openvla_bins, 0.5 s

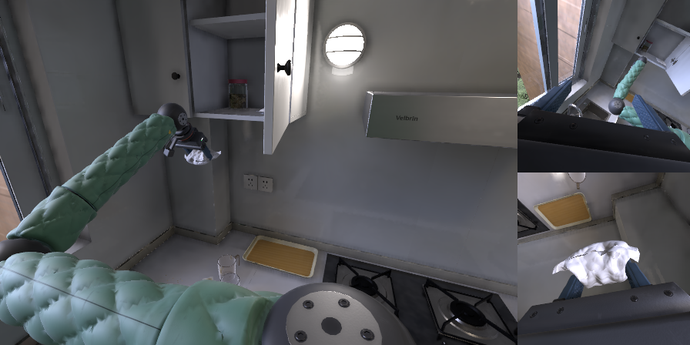R -221 -65 910, 22 51 83, -93 -13 33, 63. L -624 -63 38, 0 -6 100, 99 -11 -1, 110. Camera 867, 1 -94 -34

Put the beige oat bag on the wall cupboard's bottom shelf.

151 43 92 131 129 127 135 128 128 128 128 128 128 255
